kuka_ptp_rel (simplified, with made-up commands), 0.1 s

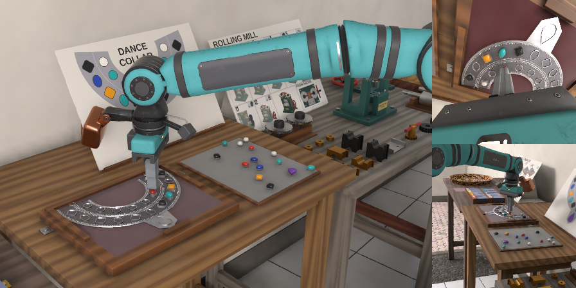R joints -19 22 80 0 78 3, 834 264 873, 0 0 -100, -28 96 0, 0. Camera 255 1126 1450, 40 -81 -43, -89 -45 1

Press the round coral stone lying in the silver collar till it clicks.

PTP_REL {A1 0.01, A2 0.08, A3 0.25, A4 0.00, A5 -0.33, A6 0.00}
GRIP(0.3)
